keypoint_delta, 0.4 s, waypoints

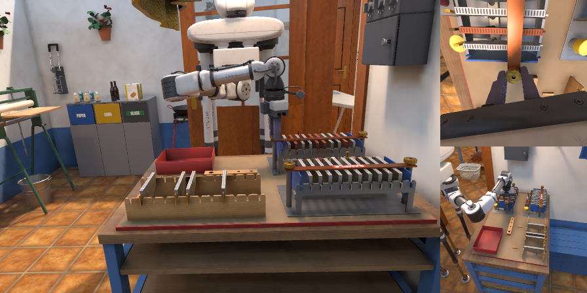R 172 254 953, 0 100 0, 22 0 -98, 25. Base. Camera 391, -1 29 96, 100 5 0

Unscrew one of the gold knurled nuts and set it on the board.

R500501499488499462507499536 B499500500
